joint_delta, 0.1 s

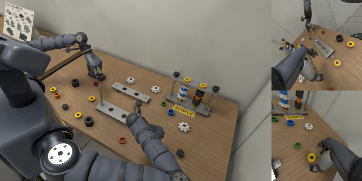R joints 86 52 -104 129 40 -90 125, 480 -209 69, 11 13 -98, 78 -63 0, 50, tips 15 3 124, 15 91 126, 6 44 74, -10 40 66, -22 39 60. L joints 67 77 -58 112 116 -76 -49, 422 283 180, 0 0 -100, -14 99 0, 72, tips 15 -3 124, 24 -90 125, 6 -91 125, -10 -40 66, -22 -39 60. Torso joints 644. Camera 79 -514 849, 48 55 -69, 78 -62 4

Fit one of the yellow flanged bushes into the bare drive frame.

R503501502502504498498499t500500500i500500499m500500500r500500500l500500500 L488493469498517488400501t500500500i500500500m500500500r500500500l501500501 T498
